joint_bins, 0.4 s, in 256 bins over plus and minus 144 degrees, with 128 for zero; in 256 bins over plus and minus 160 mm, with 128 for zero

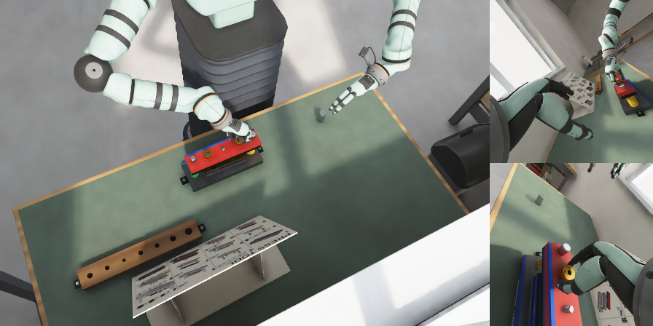R joints 48 64 -77 118 55 -43 40, 375 -154 127, 0 -1 -100, 64 77 -1, 20, tips 13 17 104, 13 61 105, 5 37 56. L joints 44 61 -54 97 144 -42 -48, 456 124 254, 0 -52 -85, -37 79 -49, 69, tips 13 2 105, 20 -80 105, 5 -81 105. Torso joints 427. Base. Camera 929 -456 1229, -38 23 -89, 44 90 4

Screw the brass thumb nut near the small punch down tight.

138 127 120 118 174 132 66 61 128 128 128 128 128 128 128 127 131 128 128 128 128 128 128 128 219 128 128 128 128 128 128 128 128 128 128 128 128 128
